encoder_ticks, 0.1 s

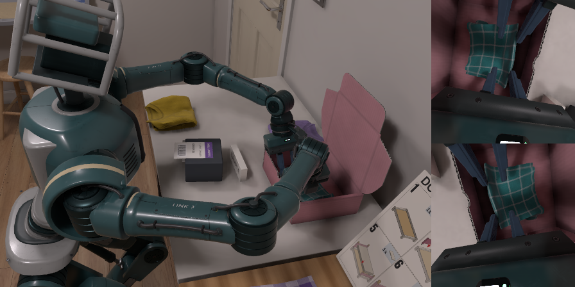R joints 96 28 -100 77 -77 64 -46, 577 -86 47, 14 32 -94, 99 0 15, 26. L joints 91 16 -92 70 96 -68 -39, 575 -4 50, 13 -33 -93, -99 0 -14, 26. Torso joints 254. Base. Camera 137 -807 830, 20 76 -61, 97 -23 3
3136,2371,907,2922,1177,2781,1526,26,3078,2230,1004,2842,3145,1270,1606,26,254,0,0,2048

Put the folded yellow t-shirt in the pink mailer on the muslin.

3146,2378,909,2939,1174,2784,1538,26,3086,2235,1009,2853,3148,1262,1614,26,254,0,0,2048
